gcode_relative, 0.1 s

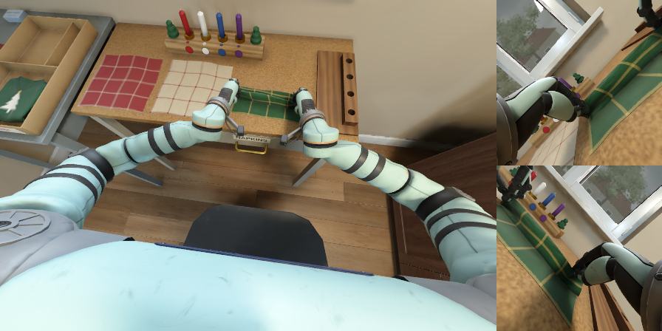R 545 -84 788, 56 10 -82, 81 14 57, 0, tips 11 44 101, 17 48 104, 3 50 103. L 560 106 788, 57 -10 -82, -80 15 -58, 0, tips 10 -42 101, 17 -33 102, 4 -50 104. Base. Head 7 59. Camera 166 9 1259, 31 6 -95, 12 -99 -3

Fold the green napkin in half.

T1 G91 G1 X1.4 Y-0.2 Z2.6 A-0.1 B0.5 C0.0 S0.0
T2 G91 G1 X1.9 Y-0.8 Z2.6 A0.2 B0.8 C0.0 S0.0
